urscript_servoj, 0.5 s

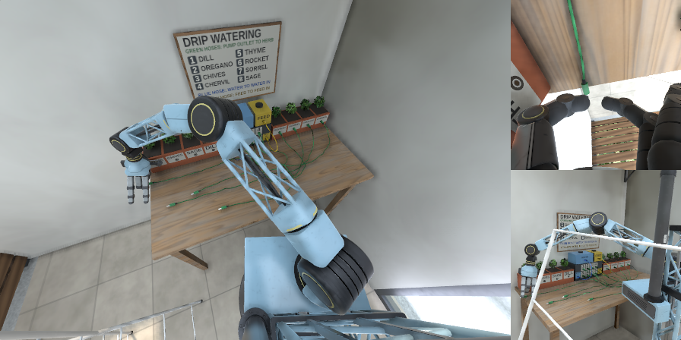R joints -37 62 37 67 -28 54 -115, 504 756 852, -10 18 -98, -99 -11 7, 18, tips 0 -22 158, 30 122 159, 0 19 160, -30 125 157. Torso joints 463. Base. Head -2 54. Camera 13 202 1605, 59 -2 -81, -3 -100 0
servoj([-0.6522, 1.0803, 0.6525, 1.1753, -0.4808, 0.9343, -2.0019])
rq_move(225)
set_thumb([0.000, -0.022, 0.158])
set_index([0.030, 0.122, 0.159])
set_middle([0.000, 0.019, 0.160])
set_ring([-0.030, 0.125, 0.157])
set_torso([0.463])
set_base([0.000, 0.000, 0.0000])
set_head([-0.0278, 0.9379])

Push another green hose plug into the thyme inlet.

servoj([-0.6404, 1.1018, 0.6453, 1.1791, -0.4878, 0.9121, -2.0141])
rq_move(208)
set_thumb([0.000, -0.027, 0.158])
set_index([0.030, 0.126, 0.156])
set_middle([0.000, 0.025, 0.160])
set_ring([-0.030, 0.124, 0.157])
